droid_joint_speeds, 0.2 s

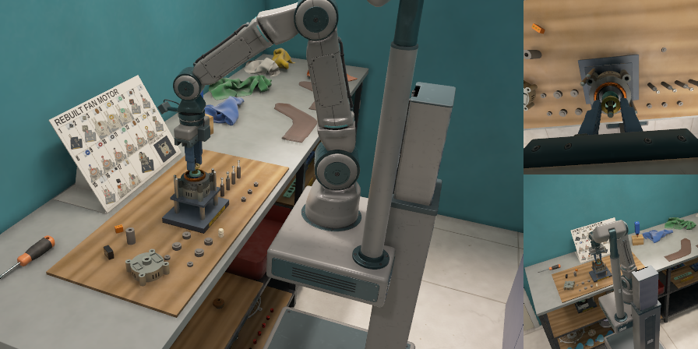R joints -15 7 0 121 0 54 16, 427 95 171, -1 0 -100, -2 -100 0, 29. Torso joints 453. Base. Camera -165 1176 827, 30 -82 -49, -93 -36 2

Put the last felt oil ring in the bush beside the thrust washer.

[0.00, 0.07, 0.00, 0.09, 0.00, -0.16, 0.00, 0.78, 0.000, 0.000, 0.000, 0.00]
